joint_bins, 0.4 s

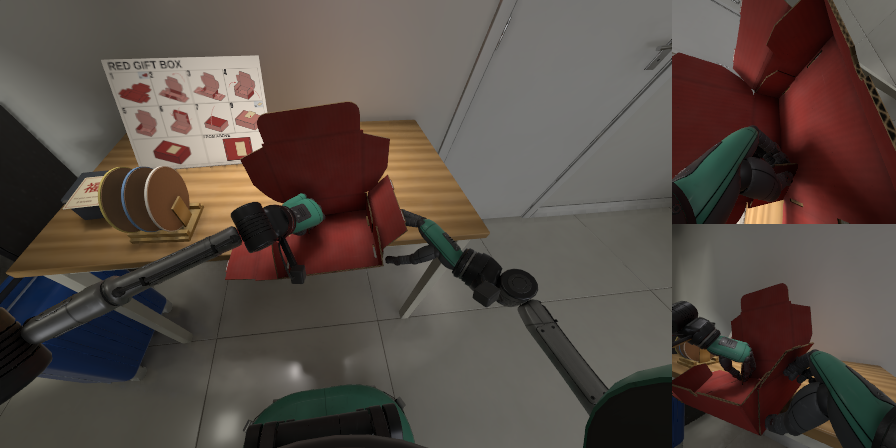R joints -21 30 9 125 99 -32 -34, 424 -167 835, 33 74 -59, 83 8 56, 63, tips 16 13 126, 16 92 127, 4 90 125, -12 92 122, -28 94 107. L joints 54 37 -68 111 22 -54 6, 525 13 788, 45 15 -88, -48 87 -11, 0, tips 13 -40 123, 19 -52 125, 4 -51 124, -12 -49 120, -27 -52 109. Torso joints 203. Base. Camera 155 -12 1246, 63 -9 -77, -12 -99 2

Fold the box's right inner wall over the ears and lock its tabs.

132 136 119 156 1 117 223 170 128 128 128 128 127 128 128 126 128 128 126 128 128 126 129 128 128 128 128 128 128 128 0 128 128 128 128 128 128 128 128 128 128 128 128 128 128 128 128 128 128 128
